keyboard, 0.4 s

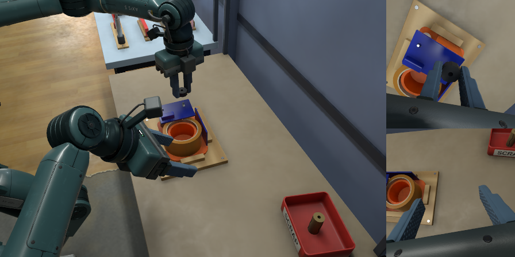R -43 449 394, 62 69 38, 52 0 -86, 80. L -45 497 659, -1 100 0, 81 0 58, 25. Base. Camera 617, -2 69 72, 100 3 0

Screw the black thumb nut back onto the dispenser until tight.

L> d1 f9 s5 q1 x25
